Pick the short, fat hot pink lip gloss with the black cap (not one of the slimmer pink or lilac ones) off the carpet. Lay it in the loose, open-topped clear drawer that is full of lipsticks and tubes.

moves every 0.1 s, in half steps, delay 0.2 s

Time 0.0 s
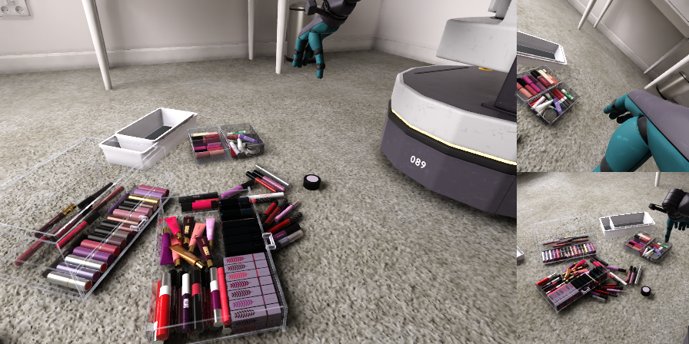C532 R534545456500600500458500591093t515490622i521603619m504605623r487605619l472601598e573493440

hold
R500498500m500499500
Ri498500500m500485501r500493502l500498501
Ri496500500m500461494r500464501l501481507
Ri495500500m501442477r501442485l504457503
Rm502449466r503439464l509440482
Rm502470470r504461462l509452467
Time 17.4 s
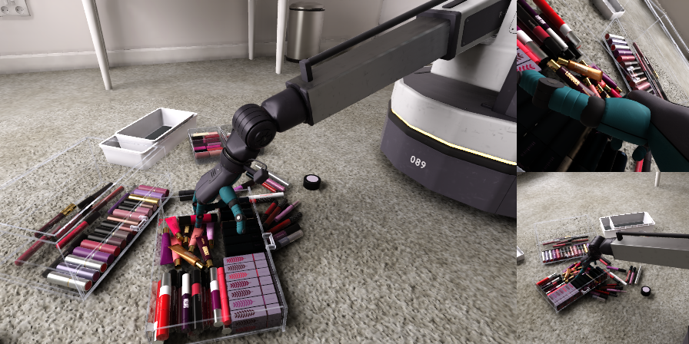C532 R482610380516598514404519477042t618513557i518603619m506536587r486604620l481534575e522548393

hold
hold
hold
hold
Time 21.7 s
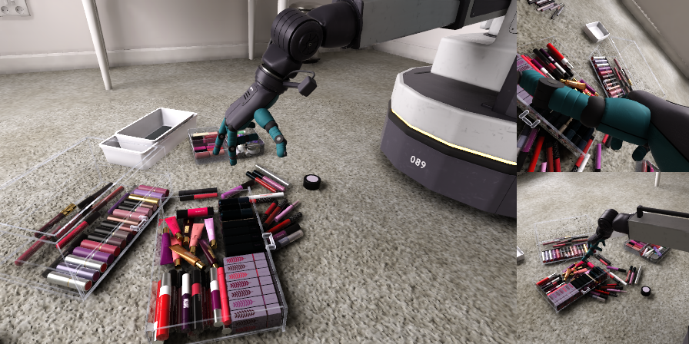C532 R499570383516598514405519477036t618513557i523590622m506536587r486619613l481534575e539513398

done
